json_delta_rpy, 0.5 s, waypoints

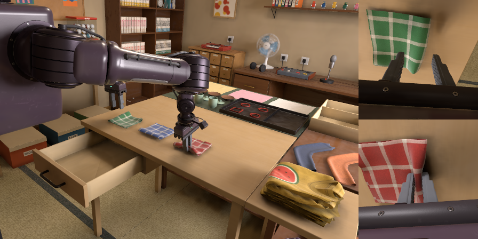R 609 -189 800, 18 0 -98, -98 0 -18, 12. L 625 267 857, 7 -7 -100, -3 100 -7, 46. Base. Camera -197 -714 1332, 75 54 -39, 60 -80 6

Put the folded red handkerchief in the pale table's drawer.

{"right": {"position": {"x": -85.2, "y": 28.8, "z": 88.7}, "rotation": {"roll": 0.0, "pitch": -5.4, "yaw": -0.1}, "grip": 0.06}, "left": {"position": {"x": -0.6, "y": -0.1, "z": 0.8}, "rotation": {"roll": 0.0, "pitch": -0.1, "yaw": 0.0}}, "base": {"forward": -0.1, "left": 0.0, "turn_left": 0.0}}
